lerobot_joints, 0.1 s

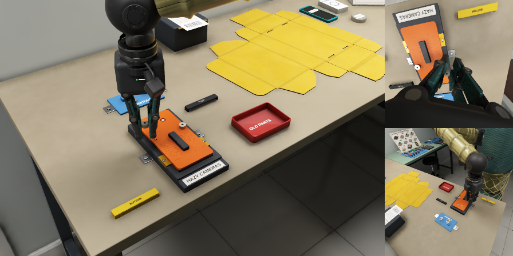R joints 114 12 68 90 -65 -75 -90, 737 135 78, 0 0 -100, 34 94 0, 13. Torso joints 471. Base. Camera 205 328 536, 67 -37 -64, -48 -88 1
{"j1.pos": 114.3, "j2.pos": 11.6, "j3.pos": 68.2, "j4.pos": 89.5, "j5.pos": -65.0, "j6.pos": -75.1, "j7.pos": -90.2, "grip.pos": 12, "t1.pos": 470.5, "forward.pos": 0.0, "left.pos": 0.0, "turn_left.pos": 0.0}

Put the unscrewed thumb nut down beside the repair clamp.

{"j1.pos": 115.2, "j2.pos": 8.0, "j3.pos": 65.8, "j4.pos": 85.4, "j5.pos": -62.8, "j6.pos": -74.0, "j7.pos": -70.0, "grip.pos": 8, "t1.pos": 470.5, "forward.pos": 0.0, "left.pos": 0.0, "turn_left.pos": 0.0}
